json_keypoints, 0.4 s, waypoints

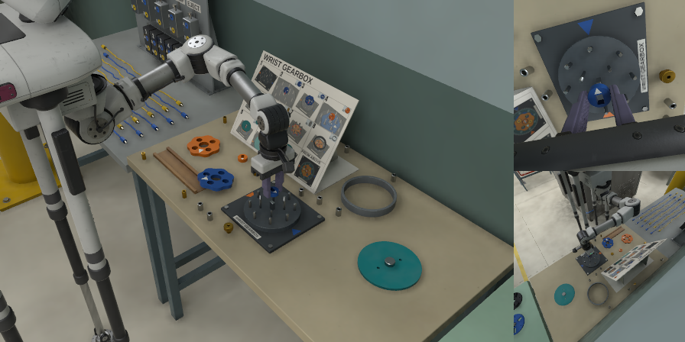R 553 -393 97, 0 0 -100, -100 0 0, 31. Base. Camera -139 -1209 998, 49 62 -62, 78 -63 -2
{"arm": {"points": [553.7, -392.3, 217.4, 578.8, -392.7, 97.4, 528.1, -392.5, 97.5]}, "base": [0.0, 0.0, 0.000]}

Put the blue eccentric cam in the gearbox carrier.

{"arm": {"points": [553.4, -392.6, 196.2, 573.6, -393.1, 76.2, 532.8, -392.2, 76.3]}, "base": [-0.1, -0.1, 0.000]}
